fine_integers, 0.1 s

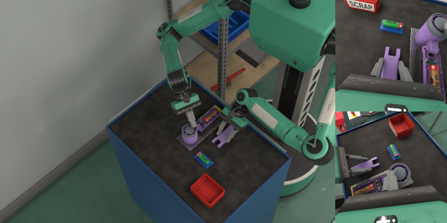R 557 -139 1054, 28 59 -76, 92 -40 3, 0. L 493 -27 980, 63 -8 -77, -14 -99 0, 43. Camera 1341 544 2788, -37 -39 -84, -63 77 -8
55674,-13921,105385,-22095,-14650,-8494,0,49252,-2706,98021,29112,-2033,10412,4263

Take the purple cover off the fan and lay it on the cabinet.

54959,-13758,103520,-22221,-14712,-7788,33,49272,-2755,97944,29122,-2031,10387,5963
